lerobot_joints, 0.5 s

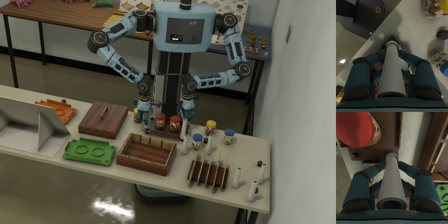R joints 77 56 -116 115 65 -60 86, 365 -217 77, 1 2 -100, 95 -31 0, 17, tips 19 -17 130, 19 17 130, -19 11 129, -19 -11 129. L joints 44 18 -81 99 -134 90 104, 351 3 77, 0 0 -100, 90 45 0, 16, tips 18 16 130, 19 -16 131, -19 -7 127, -19 6 127. Torso joints 800. Base. Camera 1971 -401 1247, -81 16 -56, 13 99 9
{"right_j1.pos": 77.1, "right_j2.pos": 56.0, "right_j3.pos": -116.3, "right_j4.pos": 114.9, "right_j5.pos": 65.1, "right_j6.pos": -59.6, "right_j7.pos": 85.6, "right_grip.pos": 16, "right_thumb_x.pos": 18.7, "right_thumb_y.pos": -16.9, "right_thumb_z.pos": 130.4, "right_index_x.pos": 18.6, "right_index_y.pos": 16.7, "right_index_z.pos": 130.3, "right_middle_x.pos": -18.6, "right_middle_y.pos": 10.9, "right_middle_z.pos": 128.6, "right_ring_x.pos": -18.6, "right_ring_y.pos": -11.0, "right_ring_z.pos": 128.7, "left_j1.pos": 44.3, "left_j2.pos": 18.3, "left_j3.pos": -80.9, "left_j4.pos": 99.0, "left_j5.pos": -133.9, "left_j6.pos": 89.8, "left_j7.pos": 103.7, "left_grip.pos": 15, "left_thumb_x.pos": 18.1, "left_thumb_y.pos": 16.2, "left_thumb_z.pos": 130.3, "left_index_x.pos": 18.6, "left_index_y.pos": -16.4, "left_index_z.pos": 130.7, "left_middle_x.pos": -18.6, "left_middle_y.pos": -6.9, "left_middle_z.pos": 127.2, "left_ring_x.pos": -18.6, "left_ring_y.pos": 6.2, "left_ring_z.pos": 127.2, "t1.pos": 800.5, "forward.pos": 0.0, "left.pos": 0.0, "turn_left.pos": 0.0}

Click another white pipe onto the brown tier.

{"right_j1.pos": 75.2, "right_j2.pos": 55.0, "right_j3.pos": -116.6, "right_j4.pos": 112.8, "right_j5.pos": 63.9, "right_j6.pos": -57.8, "right_j7.pos": 85.7, "right_grip.pos": 2, "right_thumb_x.pos": 18.7, "right_thumb_y.pos": -14.0, "right_thumb_z.pos": 129.3, "right_index_x.pos": 18.6, "right_index_y.pos": 11.3, "right_index_z.pos": 128.4, "right_middle_x.pos": -18.6, "right_middle_y.pos": 10.9, "right_middle_z.pos": 128.4, "right_ring_x.pos": -18.6, "right_ring_y.pos": -11.4, "right_ring_z.pos": 128.5, "left_j1.pos": 43.4, "left_j2.pos": 17.7, "left_j3.pos": -81.8, "left_j4.pos": 96.8, "left_j5.pos": -135.0, "left_j6.pos": 87.9, "left_j7.pos": 103.1, "left_grip.pos": 1, "left_thumb_x.pos": 18.1, "left_thumb_y.pos": 8.0, "left_thumb_z.pos": 127.1, "left_index_x.pos": 18.6, "left_index_y.pos": -1.9, "left_index_z.pos": 125.2, "left_middle_x.pos": -18.6, "left_middle_y.pos": -3.4, "left_middle_z.pos": 125.7, "left_ring_x.pos": -18.6, "left_ring_y.pos": 2.7, "left_ring_z.pos": 125.6, "t1.pos": 800.5, "forward.pos": 0.0, "left.pos": 0.0, "turn_left.pos": 0.0}
